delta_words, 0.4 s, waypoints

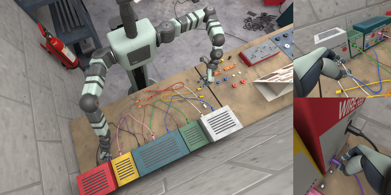R -338 1026 -67, 38 85 -37, -88 21 -43, 2, tips 8 30 103, 13 52 106, 5 38 52, -8 36 47. L 284 840 394, -55 81 -20, -33 1 94, 12, tips 12 -22 104, 13 -57 105, 6 -36 62, -8 -34 55. Base. Camera 1092, -7 93 35, 100 8 0

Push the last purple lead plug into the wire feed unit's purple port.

R right 4 up 1 near 5 tipaway 0 open 1t501499500i500501500m500500500r500500500 L right 1 down 1 near 2 tipaway 0 open 1t500500500i500500500m500500500r500500500 B500500501
